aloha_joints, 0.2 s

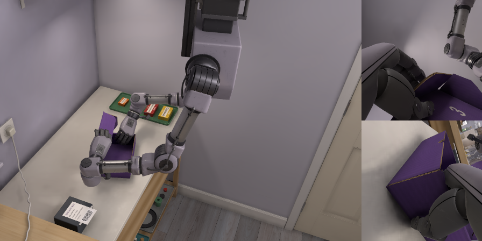R joints -7 -6 90 45 -68 -118, 389 -92 18, 46 16 -87, -10 99 12, 4, tips 15 34 124, 21 53 124, 5 53 125, -11 54 122, -30 56 109. L joints 13 12 71 111 -96 -130, 445 87 202, 32 -88 -34, 47 46 -75, 24, tips 15 -27 124, 22 -66 125, 5 -66 125, -12 -66 121, -32 -67 109. Torso joints 679. Base. Camera 112 1337 1380, -1 -77 -64, -100 -5 7
[0.228, 0.206, 1.237, 1.941, -1.679, -2.265, 0.25, 0.015, -0.027, 0.124, 0.022, -0.066, 0.125, 0.005, -0.066, 0.125, -0.012, -0.066, 0.121, -0.032, -0.067, 0.109, -0.131, -0.102, 1.579, 0.791, -1.179, -2.054, 0.04, 0.015, 0.034, 0.124, 0.021, 0.053, 0.124, 0.005, 0.053, 0.125, -0.011, 0.054, 0.122, -0.030, 0.056, 0.109, 0.679, 0.000, 0.000, 0.000]

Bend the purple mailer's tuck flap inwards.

[0.201, 0.210, 1.285, 1.940, -1.668, -2.250, 0.33, 0.015, -0.022, 0.124, 0.022, -0.068, 0.125, 0.005, -0.071, 0.125, -0.013, -0.072, 0.121, -0.033, -0.072, 0.109, -0.115, -0.100, 1.524, 0.788, -1.149, -2.079, 0.00, 0.018, 0.060, 0.112, 0.020, 0.041, 0.119, 0.005, 0.047, 0.122, -0.011, 0.051, 0.120, -0.030, 0.055, 0.109, 0.678, 0.000, 0.000, 0.000]
